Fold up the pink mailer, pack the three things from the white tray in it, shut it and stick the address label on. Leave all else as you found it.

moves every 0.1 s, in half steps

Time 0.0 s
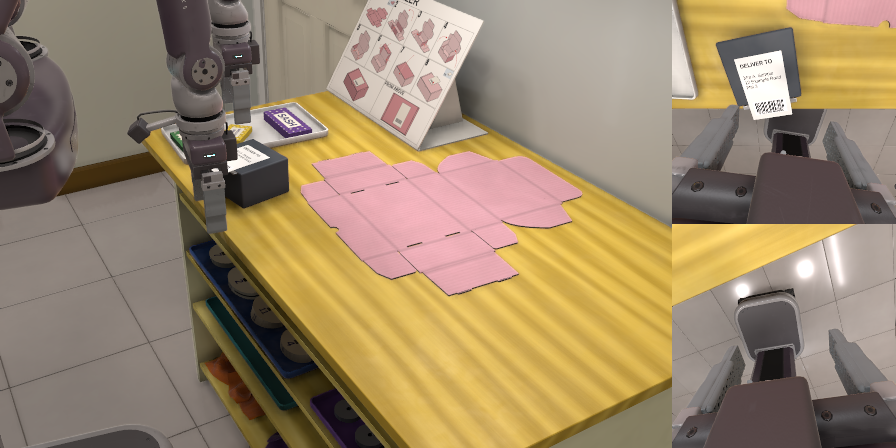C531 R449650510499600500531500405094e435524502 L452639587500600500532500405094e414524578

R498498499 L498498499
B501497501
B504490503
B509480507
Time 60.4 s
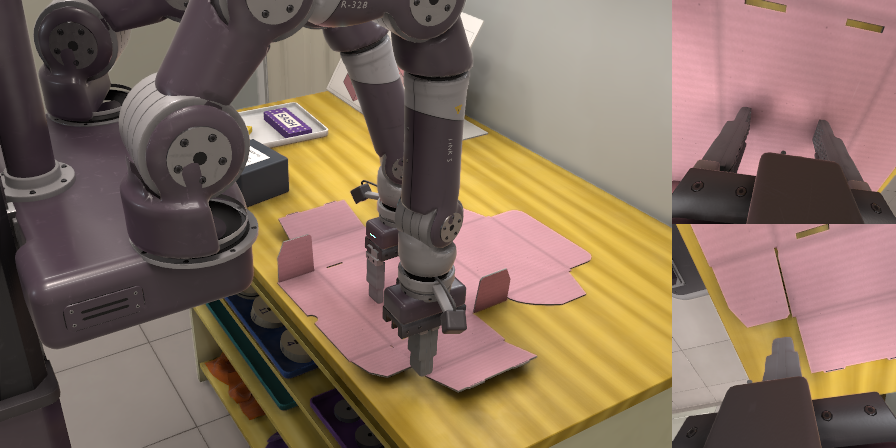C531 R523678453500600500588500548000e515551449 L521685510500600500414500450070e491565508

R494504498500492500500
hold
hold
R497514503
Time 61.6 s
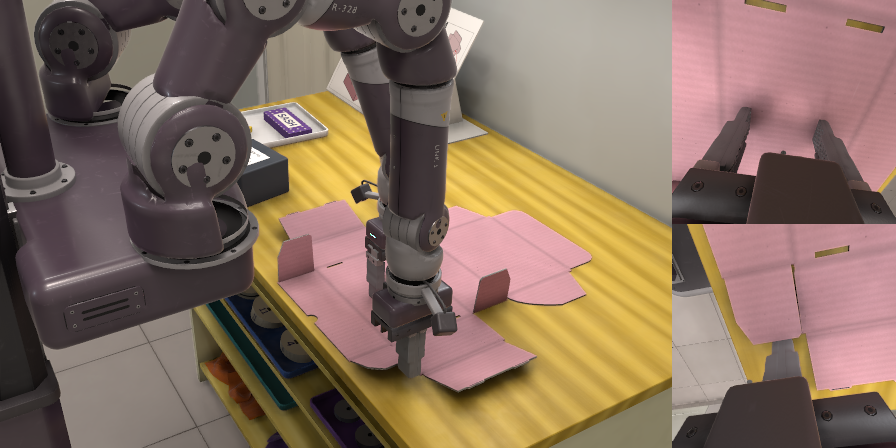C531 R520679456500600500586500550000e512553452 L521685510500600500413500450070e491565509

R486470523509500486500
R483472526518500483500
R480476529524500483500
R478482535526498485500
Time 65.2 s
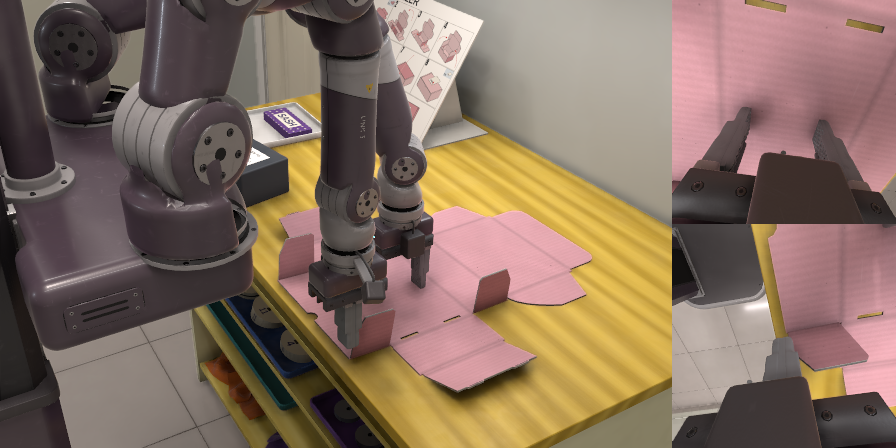C531 R501675466500600500586500550000e495549461 L521685510500600500413500450070e491565508

R523472514e515472507 Le501518498
R534468519
R542468526
R549474530
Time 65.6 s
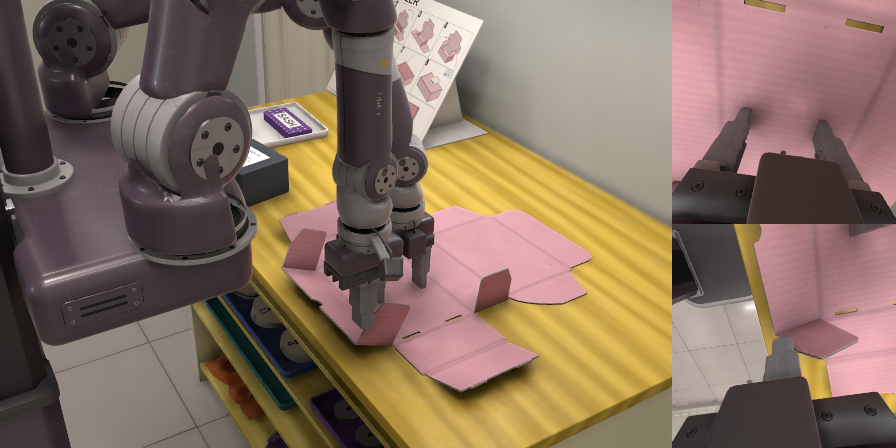C531 R506669469499600499586501550000e498543461 L521685510500600500414500449070e491565508

R552482533
R554494534
R554502534
R546512527
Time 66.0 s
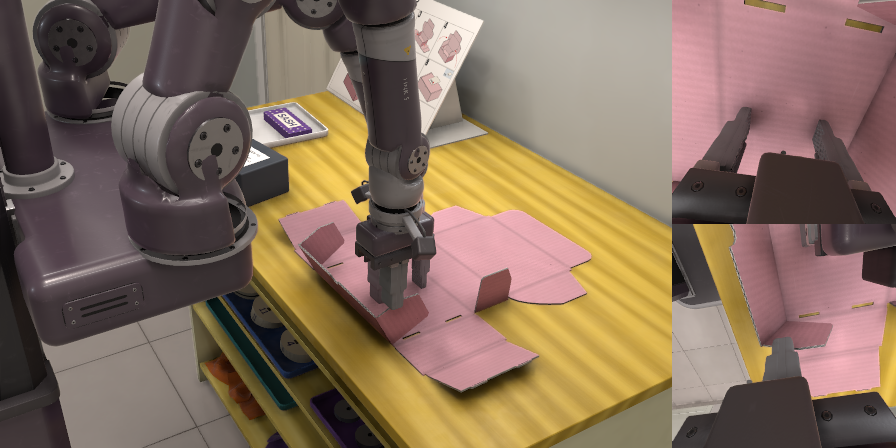C531 R517666476500600499586501550000e502543462 L521685510501600500414500449070e491565508

R539518523 L492522499
R527516515
R519510512
R530484518
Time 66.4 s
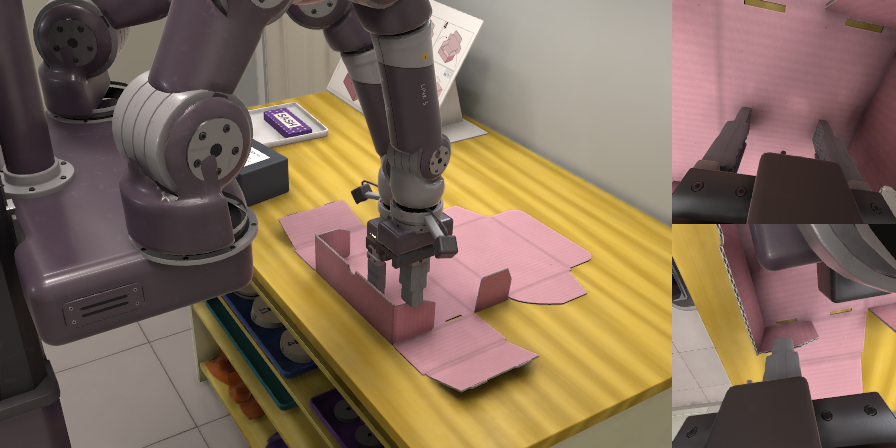C531 R524669479500600500586500550000e505546463 L521685510501600500414500449070e491565508

R551458531503500497500
R571466541506500494500
R583488550507500490500
R588498553508500488500
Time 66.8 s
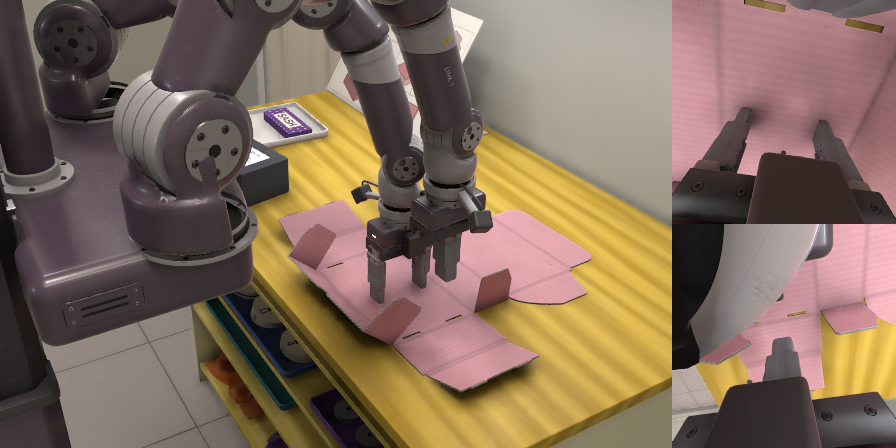C531 R538663488504600503586495550000e508546463 L521685510501600500414500449070e491565508

R588498553508500488500
R590498554508500488500
R587502551510500488500
R578512546510500488500
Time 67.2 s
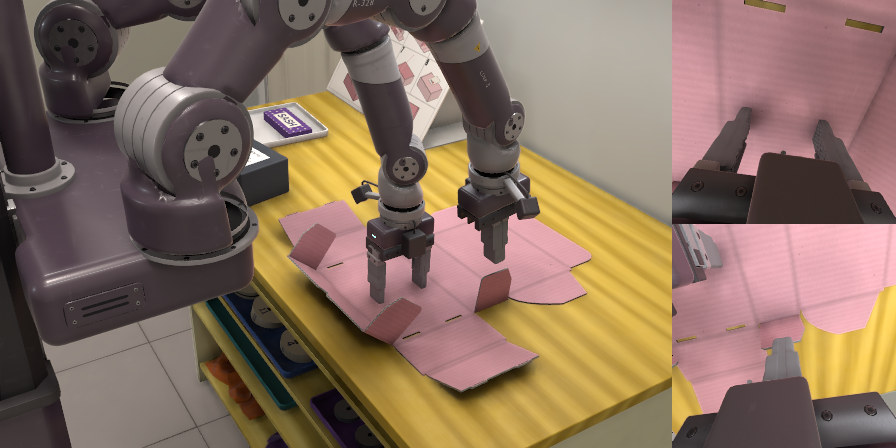C531 R558663499512599509585485550000e514554466 L521685510501600500414500449070e491565508

R565526540508500488500
R537558522507500490500
R510580507507500492500
R493554496
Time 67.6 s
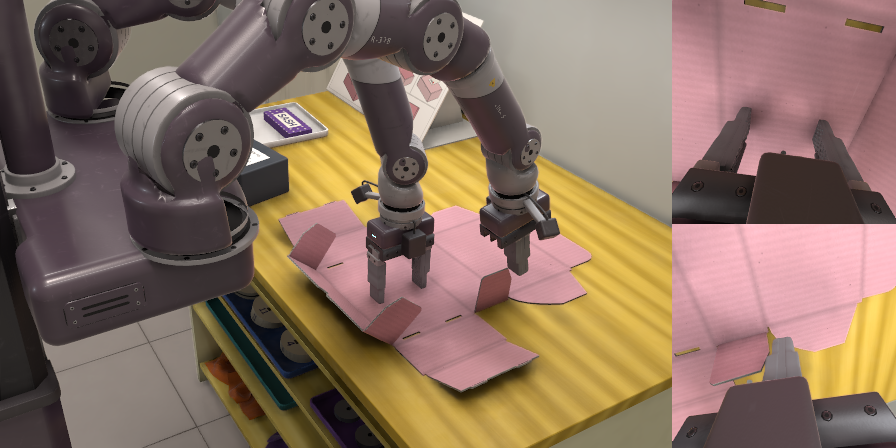C531 R567672504517598514584478549000e518568468 L521685510501600500414500449070e491565508

R480514489
R478486489503500497500
R478478489504500493500
R475474486505500491500
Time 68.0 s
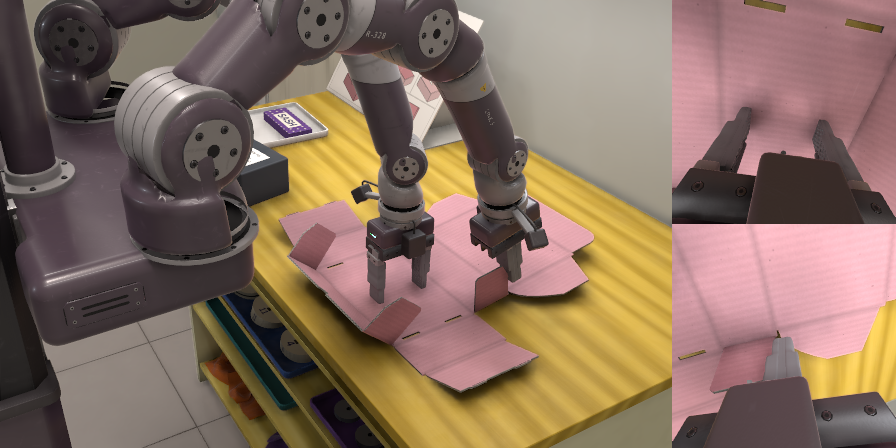C531 R563674502522596517583472548000e516564467 L521685510500600500414500450070e491565508

R469470484507500492500
R464472480509500492500
R461476477507500492500
R457482476507500490500
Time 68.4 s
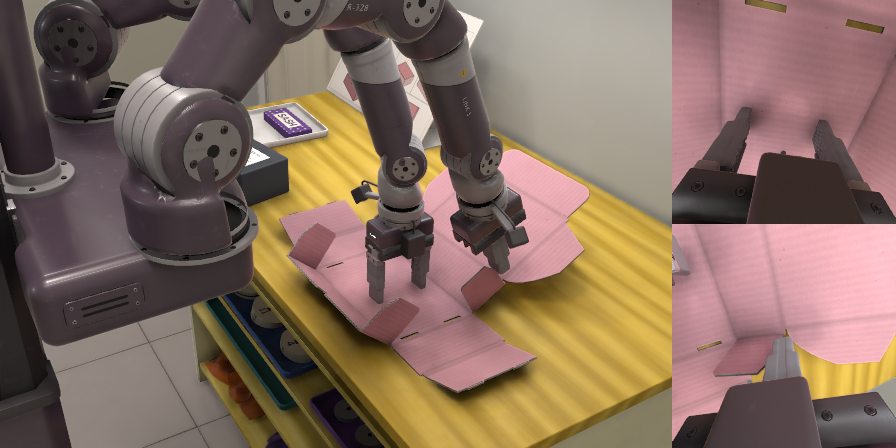C531 R557667499530593523581462546000e512554464 L521685510500600500413500450070e491565508

R455488475510500488500
R452494474510500488500
R452502474509500490500
R455508475509500492500
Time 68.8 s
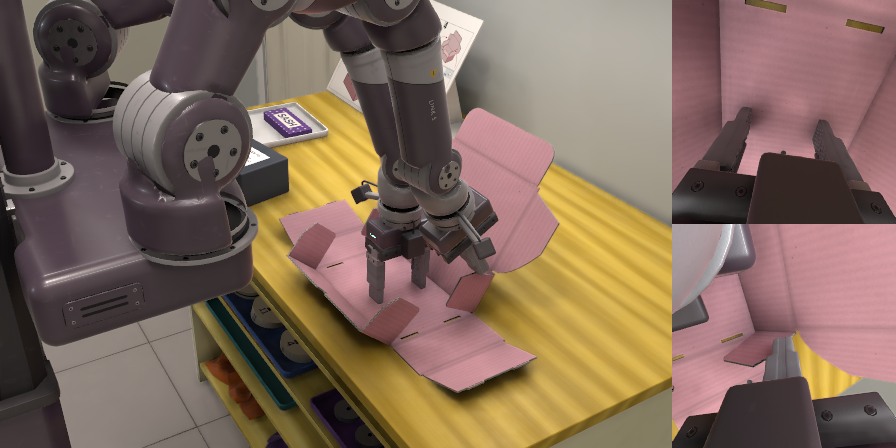C531 R549665494539587530576451542000e506550461 L521685510500600500413500450070e491565508

R463512478508500494500
R468516481506500494500
R474516483504500495500
R484512491
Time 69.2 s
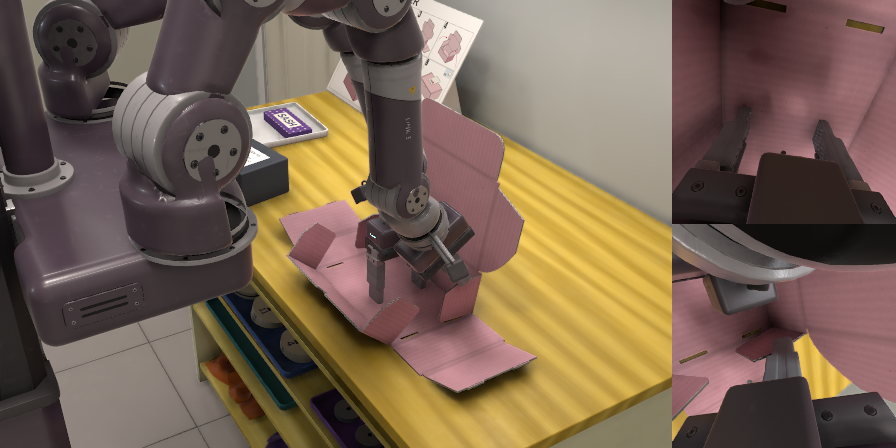C531 R542666490545582536572443539000e504552460 L521685510500600500413500450070e491565508

hold
R496506499499500502500
hold
hold
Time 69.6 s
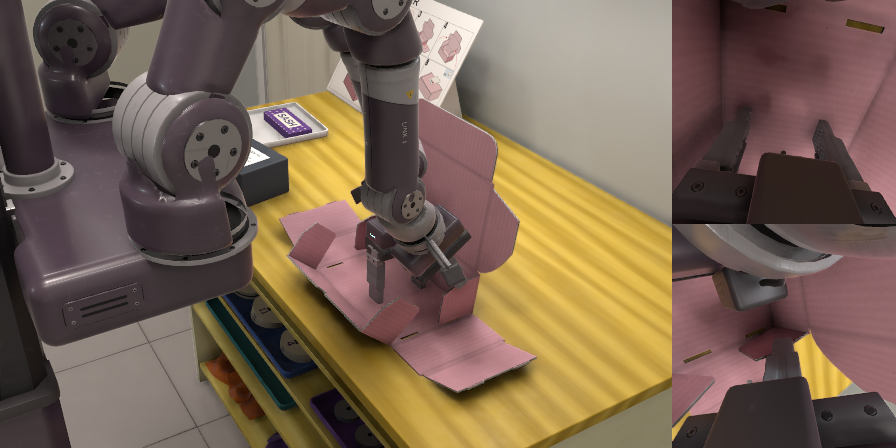C531 R541667489545582536572443539000e504552460 L521685510500600500413500450070e491565508

L489498503
L484472505
L484436510
L477414512
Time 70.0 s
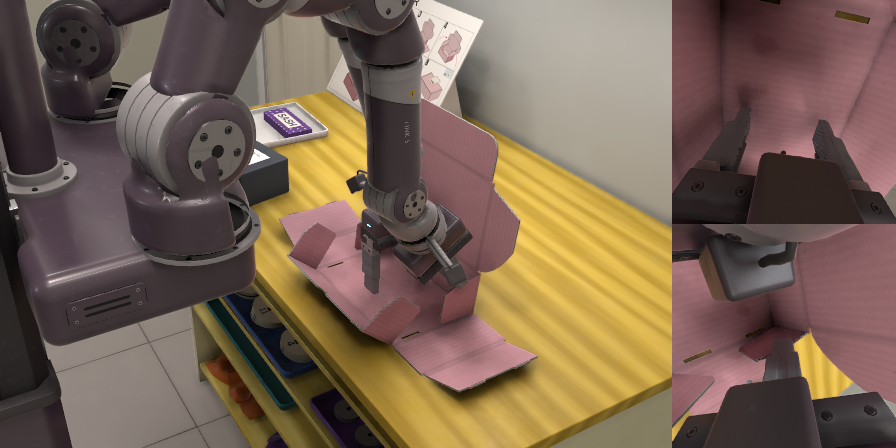C531 R541667489545582536573443539000e504552460 L519678511500600500414500450070e489557509

L462418515
L447432521
L435444527
L426454533
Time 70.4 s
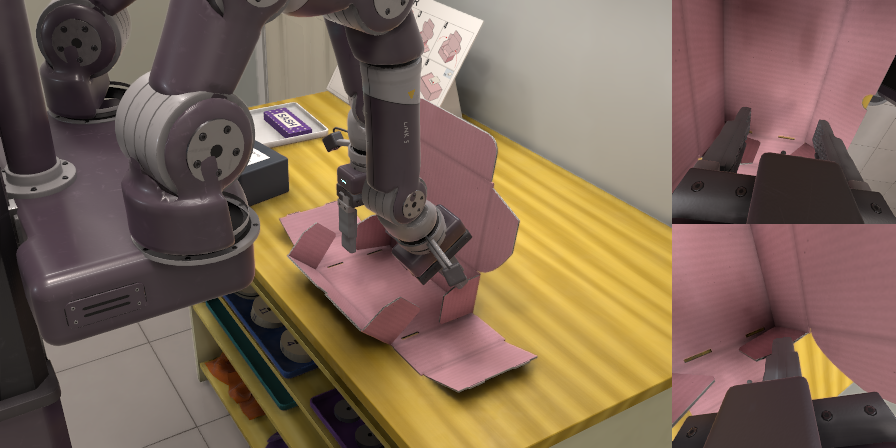C531 R541667489545582536573443539000e504552460 L508663515501600500414501450070e482541512

L426470548
L433488558
L449514553
L464536541
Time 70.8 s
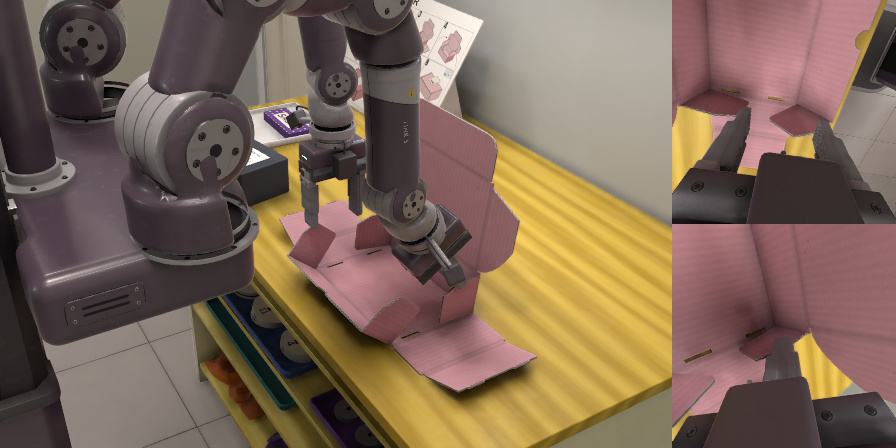C531 R541667489545582536573443539000e504552460 L495661526501600499414500450070e476536521

L481536521
L492524506
L499510502
L507506504
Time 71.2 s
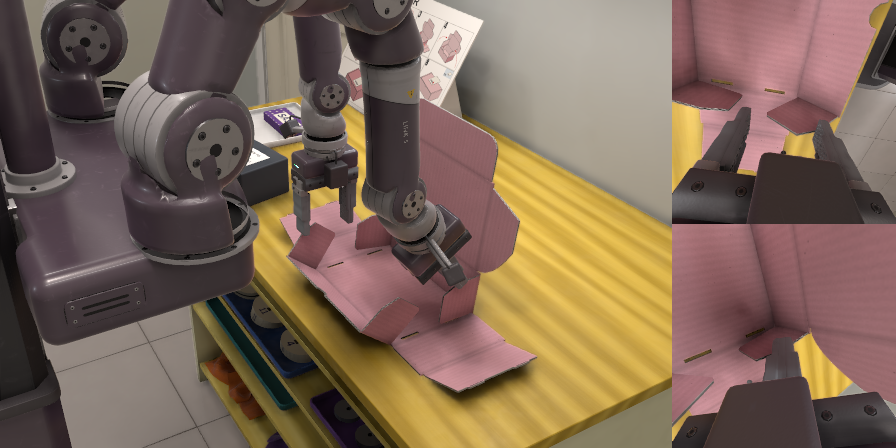C531 R541667489545582536573443539000e504552460 L492666529499600499414499450070e478540525

L521504513
L530502518
L534502519
L534502519
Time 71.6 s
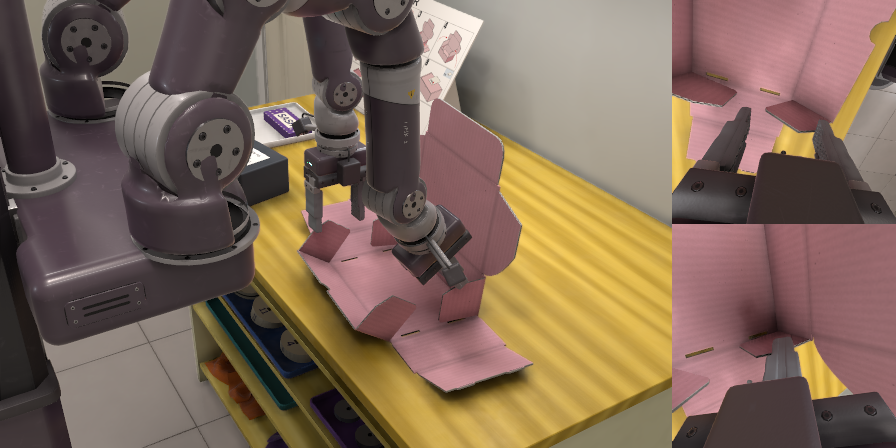C531 R541667489545582536573443539000e504552460 L498666532499600499414499450070e479542526

L532506519
L529508515
L520512511
R498498499501502503500 L511512506
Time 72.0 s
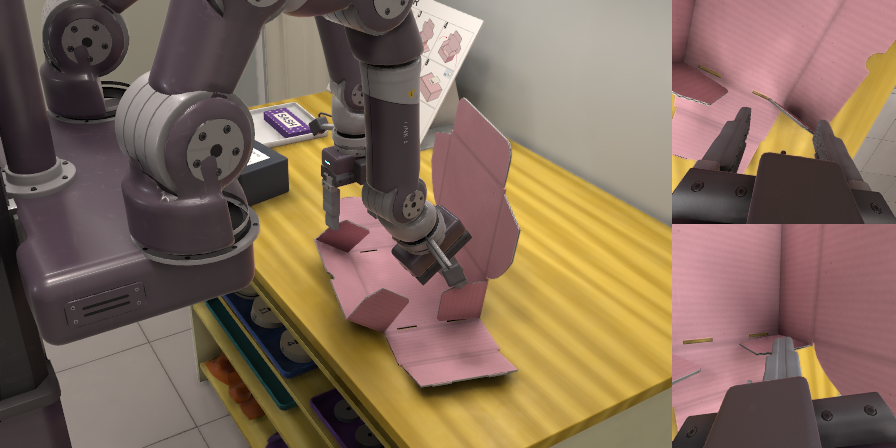C531 R541667489545582536573443539000e504552460 L504668536500600499414499450070e481545528

R498480499508516507500 L508508494
R500462494519534512500 L509504486
R510464470528552517500 L504500487
R521480442536564520500
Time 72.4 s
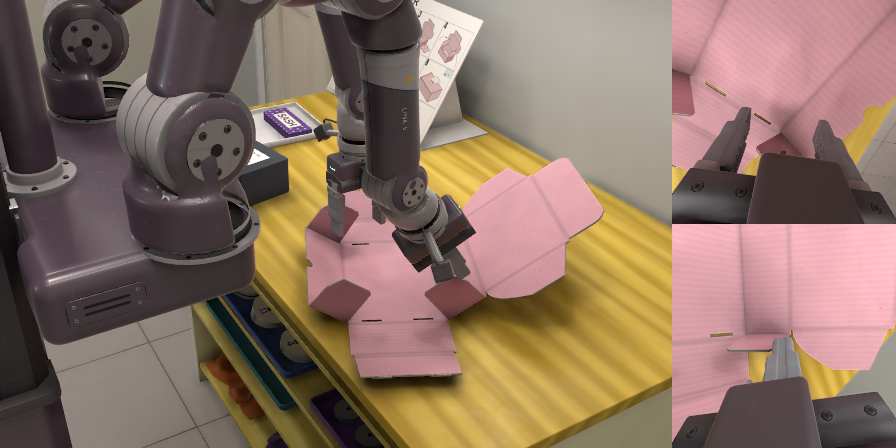C531 R542662488546581536581445519000e503547457 L506669534500600500414500450070e482547526

R527498421538568520500
R529508410537568522500
R530514407537568522500
R529522410537568522500
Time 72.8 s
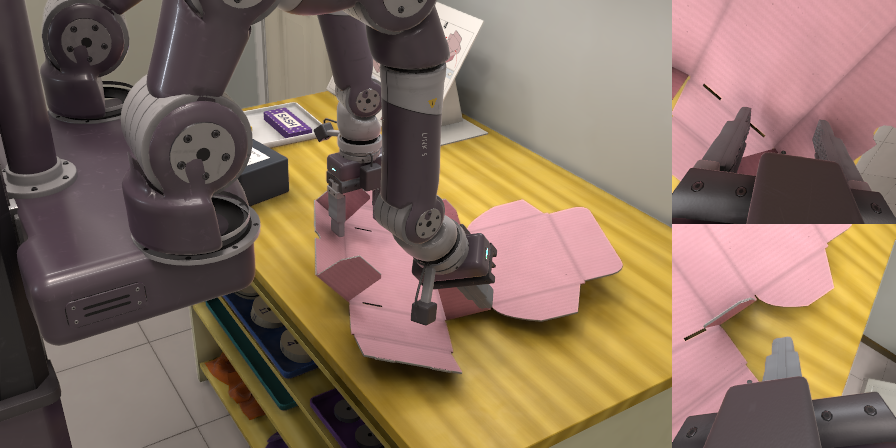C531 R549662468551579533582466455000e509548445 L506669534500600500414500450070e482547526

R527538414542564526500
R527552422543558529500
R523556440540546527500
R517550459531534520500
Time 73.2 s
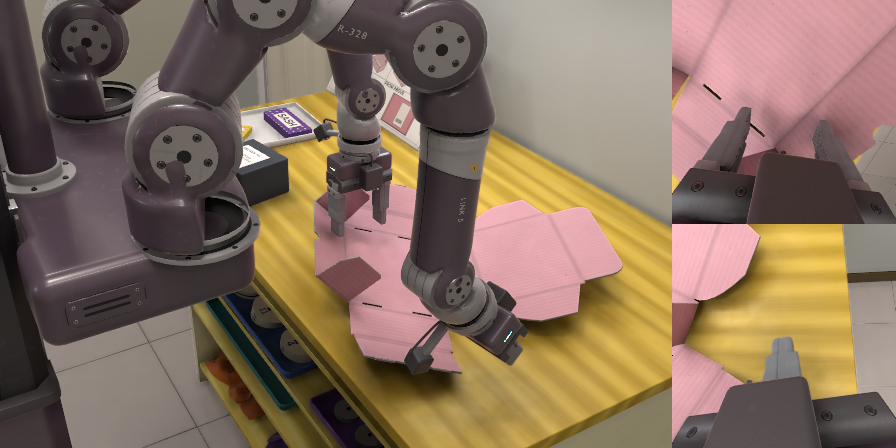C531 R555673452550579536558502418000e519558430 L506669534500600500414500450070e482547526

R507528479515520511500
R498508493505508504500
hold
hold
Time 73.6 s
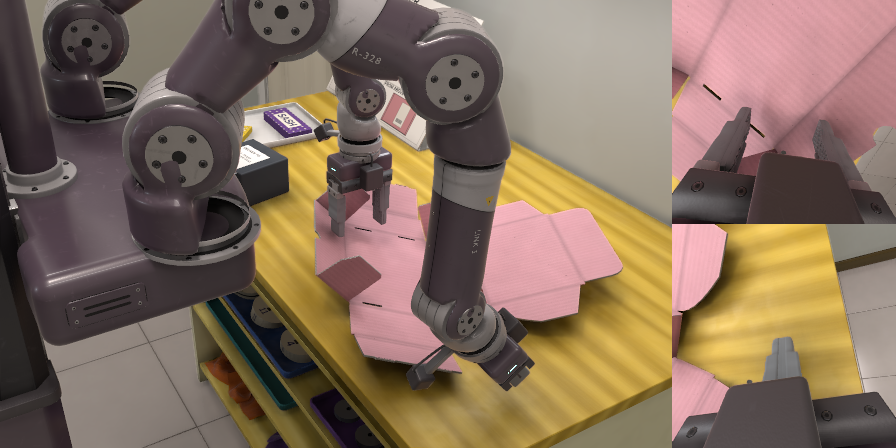C531 R556677449549578538549511414000e522562427 L506669534500600500414500450070e482547526

hold
hold
R480482510488490498500
R459466523476480497500
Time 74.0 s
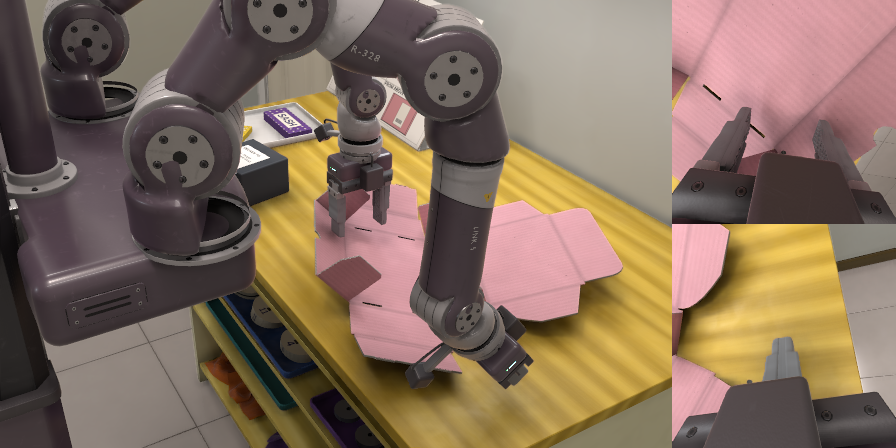C531 R554676450548580537552508415000e521560428 L506669534500600500414500450070e482547526

R441452534466472495500
R428446542459466497500
R425454545458460501500
R428468546461456504500
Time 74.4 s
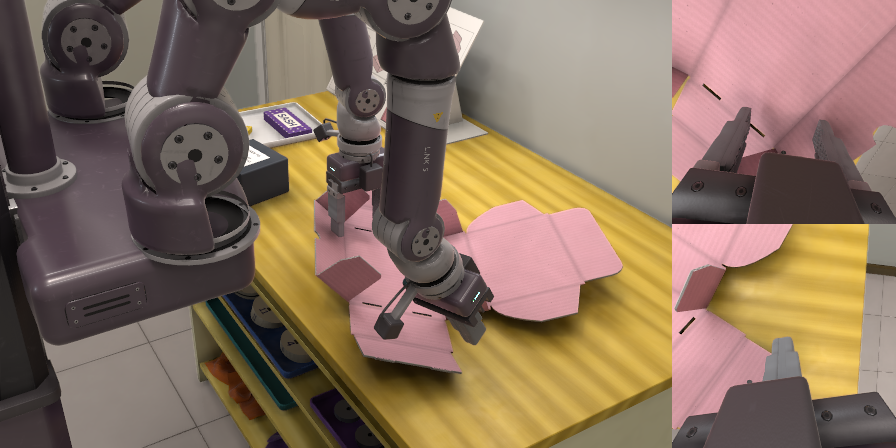C531 R542666457543586525569487428000e509546442 L506669534500600500414500450070e482547526

R435488551467450512500
R439506554470446522500
R441516555473444525500
R441520555473444525500
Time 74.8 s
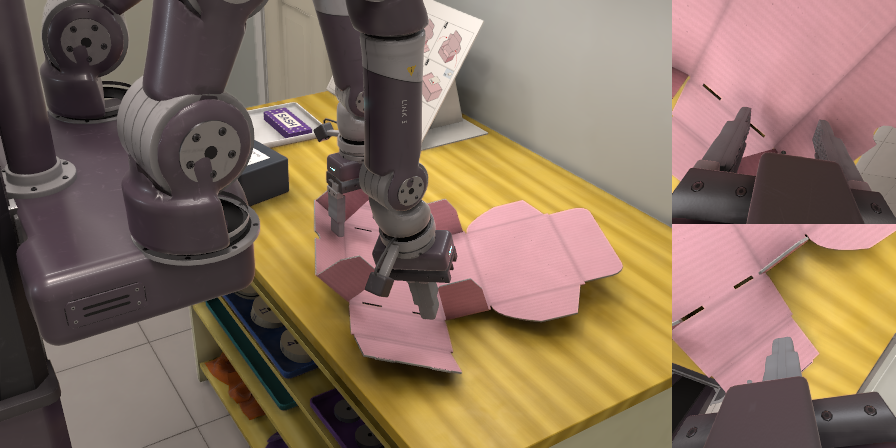C531 R527665469522596515594483469000e503541454 L506669534500600500414500450070e482547526

R446528550475450526500
R458538541478456524500 L496498499500500500460
R478554524482472517500 L498498499500500500460
R493566510488486511500 L503500499500502500460
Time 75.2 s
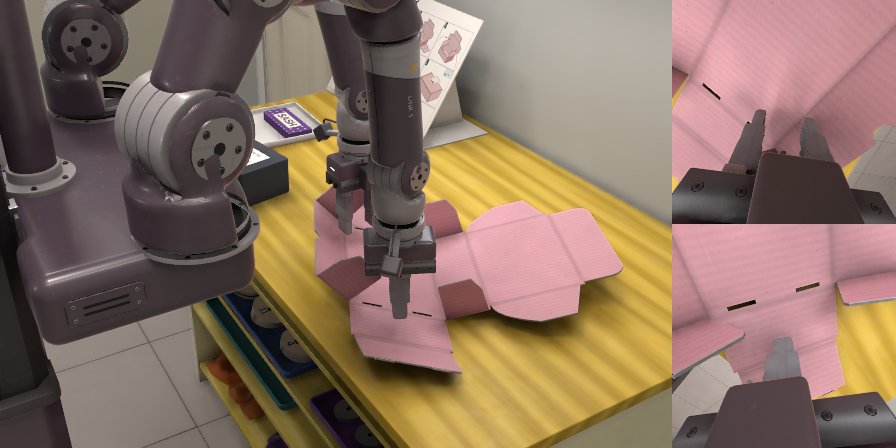C531 R519674478503600502600497501000e504549465 L506669534500600500414500450030e482547526

R499558502 L523500501500510500470
R503542499 L546500506500518500500
R501530498 L559500519500528500500
R500522500 L556504535500534500500
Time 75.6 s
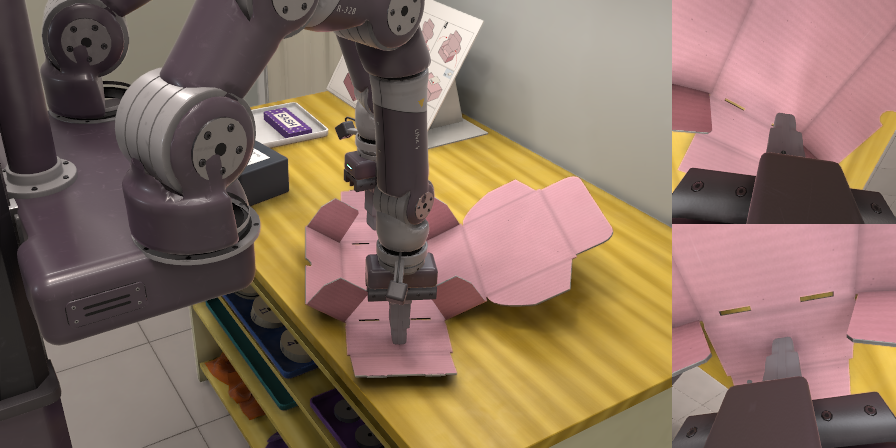C531 R519685478500600499600500504000e507559468 L515670536499600500408499462000e484550527

R500510500 L535508562501536498500
L511514583501536498500
L501520589501536498500
L497528577501532498500
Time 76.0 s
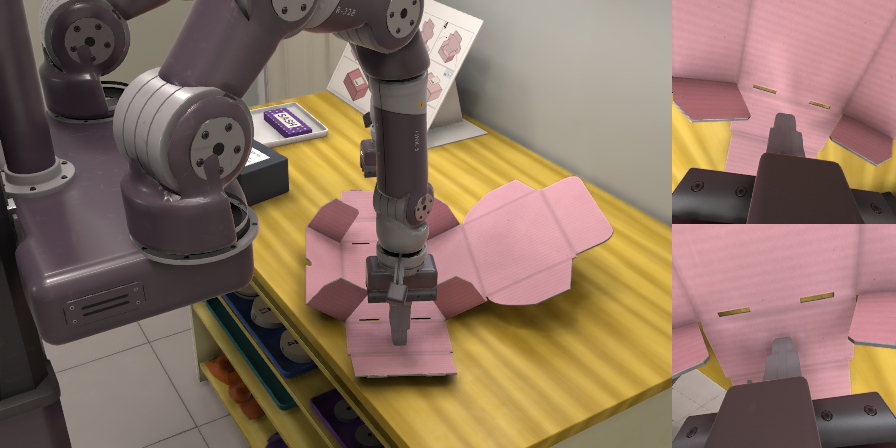C531 R519685478500600500600500504000e507560468 L519673552500600499401500489000e484558536

L491546548503518499500
L488562517
L491552501
L494530498
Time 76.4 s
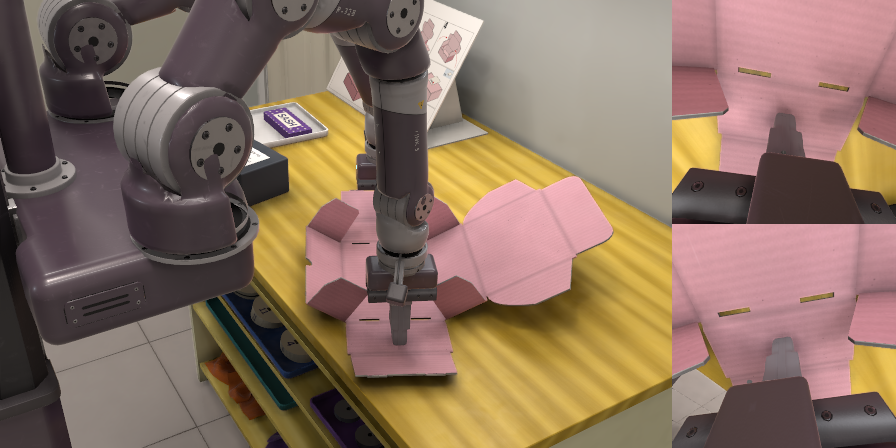C531 R519685478500600500600500504000e507560468 L517684559500600500400500497000e484568541

L496512499500500500500
L496508499
hold
hold
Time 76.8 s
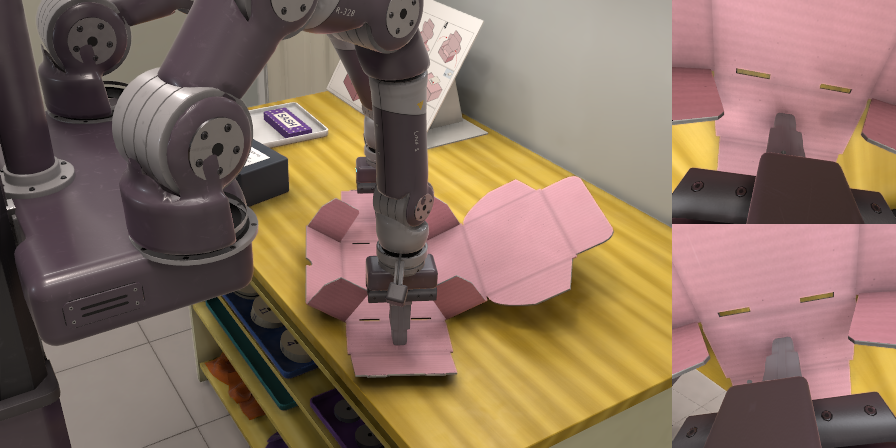C531 R519685478501600500600499504000e507560468 L517685559500600500400500497000e484569541

R508510494500494500500 L487508494500492500500
R519510487500484500500 L475508486500484500500
R529512482500476500500 L460508475499476502500
R538512479500470500500 L452510466499470502500
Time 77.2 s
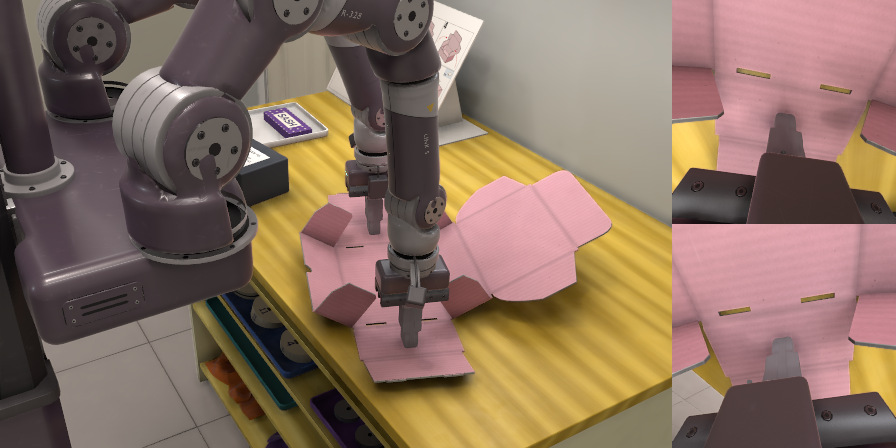C531 R524685476500600500598500517000e510560466 L512685556501600500401501483000e483566541

R543510478500468500500 L448510460499468502500
R543510482500468500500 L448510458499468502500
R542510486501468498500 L449510454499466502500
R539510489501468498500 L451510455499468504500
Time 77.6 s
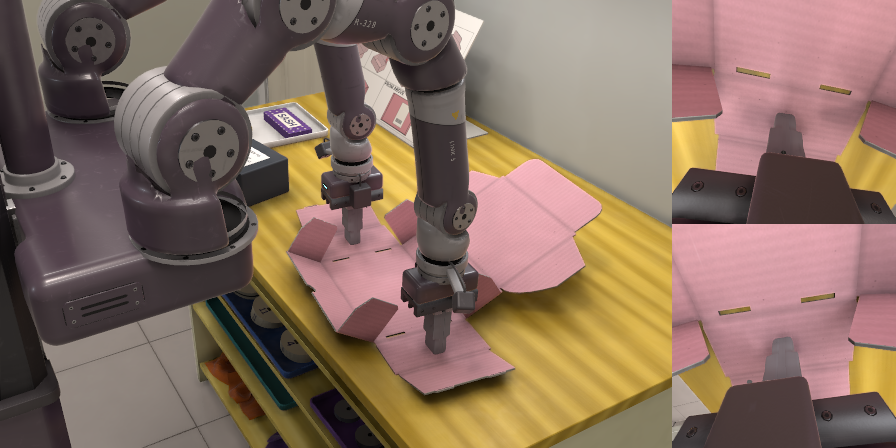C531 R533685473500600500591500541000e515561462 L502685547501600501409501459000e482562537

R532510493501474498500 L458510459497474503500
R521510494501482498500 L468510469497482501500
R513510498 L481510481499490502500
hold
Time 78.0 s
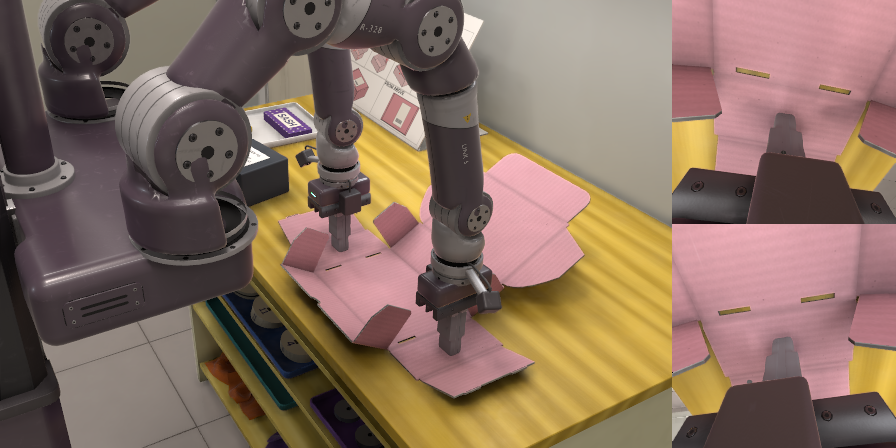C531 R537685472500600500586500551000e517562460 L498685543501600501414501449000e482560535

hold
hold
R501510498500500500500 L495484496
L500460494
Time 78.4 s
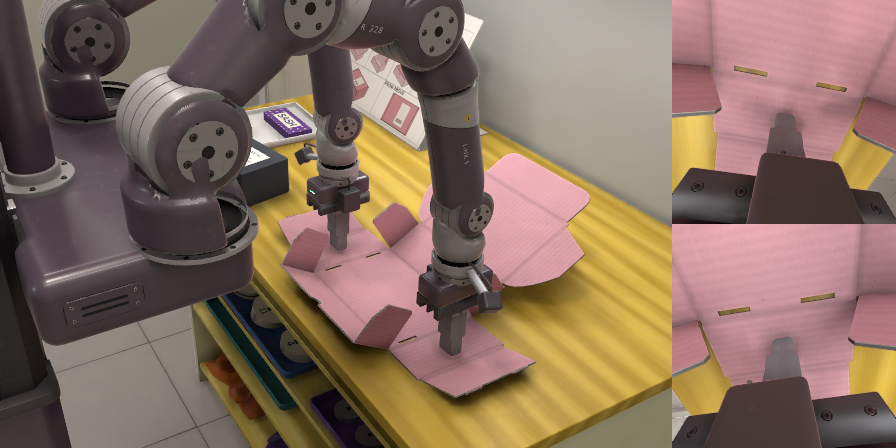C531 R537685472500600500586500552000e517562460 L498682542500600500414500449000e482559535

R499510497 L518452476
L530462453
L538478432
L545492420
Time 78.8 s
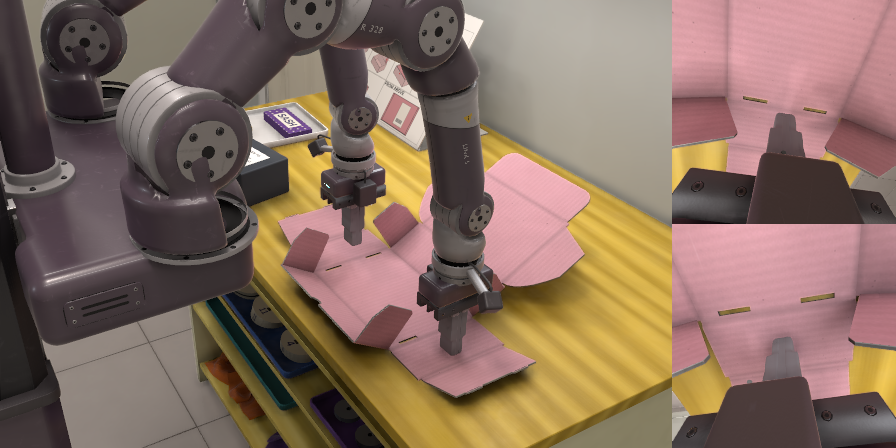C531 R537685472500600500586500552000e517562460 L505676531500600500414500449000e483552526

L546502414
L547508412498500499540
L544516413498500499540
L542522421500500500540
